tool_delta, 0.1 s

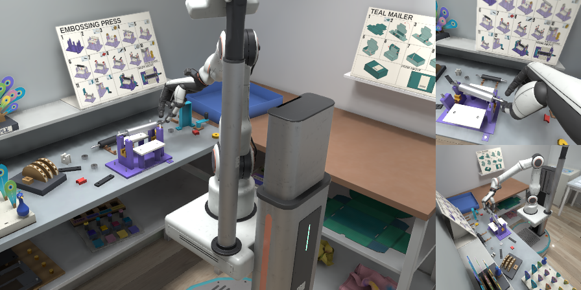R -187 729 1659, -39 89 -23, -63 -8 77, 8, tips 21 45 176, 22 87 178, 9 62 106, -14 57 93, -30 56 85. Base. Camera 889, 1 46 89, 100 -2 0

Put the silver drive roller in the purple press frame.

R495496513500501502497t500502500i500498500m500500499l500500500 B500500500
